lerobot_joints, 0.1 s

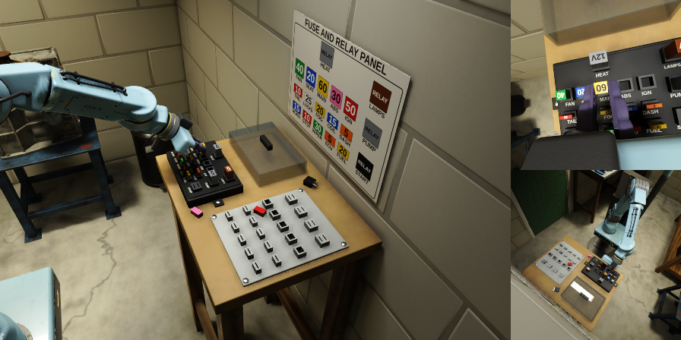R joints -36 24 -7 101 -57 27 64, 614 249 931, 70 1 -71, 1 -100 0, 14. Torso joints 353. Base. Camera 425 -567 1509, 31 71 -63, 92 -40 0
{"j1.pos": -35.6, "j2.pos": 23.8, "j3.pos": -6.8, "j4.pos": 100.9, "j5.pos": -56.8, "j6.pos": 26.6, "j7.pos": 64.2, "grip.pos": 19, "t1.pos": 352.8, "forward.pos": 0.0, "left.pos": 0.0, "turn_left.pos": 0.0}

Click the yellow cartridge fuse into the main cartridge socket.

{"j1.pos": -36.3, "j2.pos": 24.4, "j3.pos": -7.8, "j4.pos": 101.5, "j5.pos": -57.8, "j6.pos": 25.4, "j7.pos": 66.2, "grip.pos": 0, "t1.pos": 352.8, "forward.pos": 0.2, "left.pos": 0.0, "turn_left.pos": 0.0}
